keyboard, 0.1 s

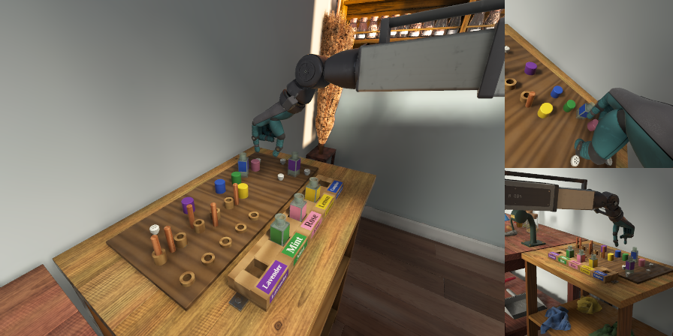R 33 247 587, 0 100 0, -83 0 55, 22, tips 15 19 122, 15 76 123, 6 36 86, -8 31 78, -18 32 70. Camera 367, -1 46 89, 100 2 0

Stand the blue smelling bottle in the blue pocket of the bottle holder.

> a16 w15 e2 x1
